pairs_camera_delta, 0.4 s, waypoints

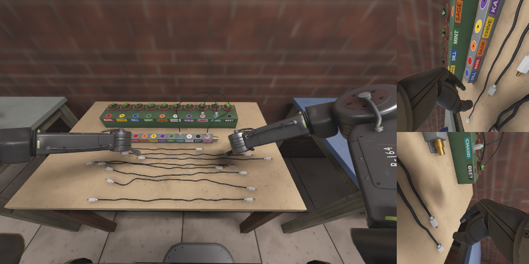R 249 64 654, 65 53 55, 1 -73 68, 14, tips 13 20 105, 13 58 106, 6 37 62, -8 33 55, -18 33 50. L -374 57 660, -64 51 57, -2 73 -68, 15, tips 12 -20 105, 13 -59 106, 5 -36 62, -8 -33 55, -18 -33 50. Base. Camera 1407, 0 -68 -73

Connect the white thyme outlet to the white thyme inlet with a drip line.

R: position x=+1 y=+47 z=+58 rotation rx=+0.3 ry=+3.5 rz=-3.8 grip=-1 thumb thumb_x=+0 thumb_y=+0 thumb_z=+0 index index_x=+0 index_y=+0 index_z=+0 middle middle_x=+0 middle_y=+0 middle_z=+0 ring ring_x=+0 ring_y=+0 ring_z=+0 little little_x=+0 little_y=+0 little_z=+0 | L: position x=+1 y=+51 z=+54 rotation rx=+0.3 ry=-3.8 rz=+3.4 grip=+1 thumb thumb_x=+0 thumb_y=+0 thumb_z=+0 index index_x=+1 index_y=+0 index_z=-1 middle middle_x=+0 middle_y=+0 middle_z=+0 ring ring_x=+0 ring_y=-1 ring_z=+0 little little_x=+0 little_y=+0 little_z=+0 | base forward=+0 left=+0 turn_left=+0.0
